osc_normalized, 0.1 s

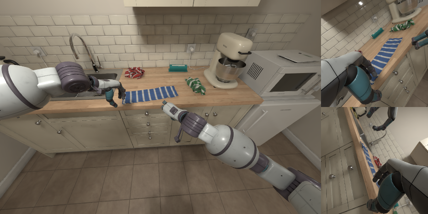R 649 -111 942, 62 -16 -77, 64 67 38, 58, tips 21 19 153, 30 97 154, 5 97 154. L 671 192 1044, 8 -4 -100, -90 42 -9, 44, tips 22 -26 153, 30 -90 155, 6 -90 154. Base. Head -5 45. Camera 195 -7 1449, 70 -6 -71, -9 -100 0

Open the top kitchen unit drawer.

[-0.008, 0.061, -0.054, -0.062, -0.061, 0.054, 0.03, 0.000, 0.000, 0.000, 0.000, 0.000, 0.000, 0.000, 0.000, 0.000, 0.000, 0.000, 0.000, 0.000, 0.000, 0.000, 0.26, 0.000, 0.000, 0.000, 0.000, 0.000, 0.000, 0.000, 0.000, 0.000, 0.000, 0.000, 0.000, 0.000, 0.000]
